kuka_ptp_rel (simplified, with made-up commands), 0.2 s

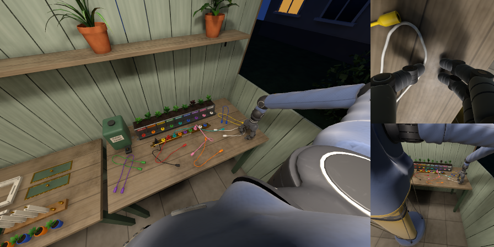R joints 82 82 -121 92 -51 -2 -98, 507 -764 862, 1 0 -100, -96 -30 -1, 26, tips 0 -26 177, 15 23 178, -15 22 178. Torso joints 921. Base. Camera 125 -40 1734, 61 -26 -75, -40 -92 0

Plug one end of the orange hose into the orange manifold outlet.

PTP_REL {A1 -0.17, A2 0.80, A3 0.01, A4 -0.61, A5 0.19, A6 0.46, A7 -1.27}
GRIP(24.9)
SET_thumb({thumb_x 0.0, thumb_y -1.8, thumb_z 0.0})
SET_index({index_x 0.0, index_y 2.5, index_z 0.8})
SET_middle({middle_x 0.0, middle_y 2.8, middle_z 0.1})
